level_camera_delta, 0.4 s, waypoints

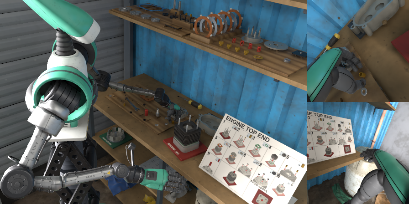R 98 872 824, 47 81 35, 88 -39 -27, 96, tips 15 -21 118, 21 115 119, 4 116 120, -12 116 116, -28 111 97. L 164 1003 1443, -1 100 1, -85 0 -53, 26, tips 15 -26 125, 24 -67 125, 6 -67 125, -10 -41 66, -21 -39 60. Base. Camera 1038, 2 52 85, 100 -5 0

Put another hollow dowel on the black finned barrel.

R500500500500500500499t500500500i500500500m500500499r500500500l500502499 L500509500500500500501t500500500i500500500m500500500r500500499l500500500 B500500500
